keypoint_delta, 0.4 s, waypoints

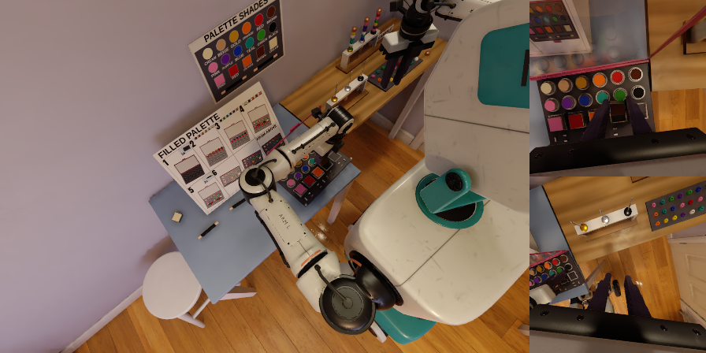R 325 625 609, 0 100 0, 97 0 23, 30. L 107 826 460, -10 99 10, 73 1 69, 37. Base. Camera 857, -12 90 43, 99 13 0

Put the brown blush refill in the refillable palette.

R499501499501500501501500501 L504494495494499501500500509 B500500500
